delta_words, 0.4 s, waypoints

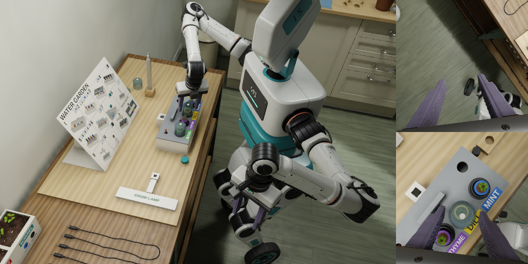R 18 1013 1156, -8 97 25, 95 0 30, 64. L 192 857 513, 0 100 0, -74 0 67, 60. Base. Camera 1148, 4 71 70, 100 -6 0

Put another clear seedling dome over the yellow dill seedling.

R left 1 up 31 away 2 tipnear 4 tipright 2 L right 0 B500500500
